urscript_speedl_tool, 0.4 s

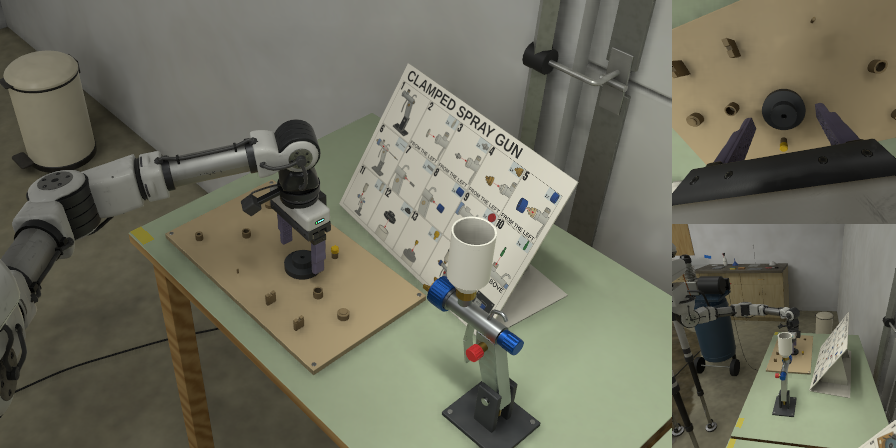R -64 992 1085, 0 100 1, -60 0 80, 84. Base. Camera 1030, 0 65 76, 100 1 0

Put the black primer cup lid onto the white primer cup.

speedl(in_tool([0.000, -0.001, 0.049, 0.00, 0.00, 0.00]), a=5)
rq_move(60)
set_base([0.000, 0.000, 0.000])
